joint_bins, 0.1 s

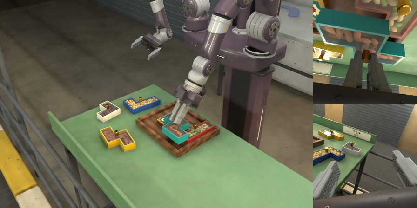R joints 85 47 43 111 -102 -81 135, 289 -329 157, 94 32 -7, 32 -85 41, 94. L joints -4 -1 81 75 5 -11 -3, 493 164 104, 59 -2 -81, 3 100 0, 14. Torso joints 780. Base. Camera 1138 909 818, -50 -67 -55, -79 62 -3

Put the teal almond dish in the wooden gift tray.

128 128 128 128 128 128 128 255 128 128 128 128 128 128 128 0 128 128 128 128
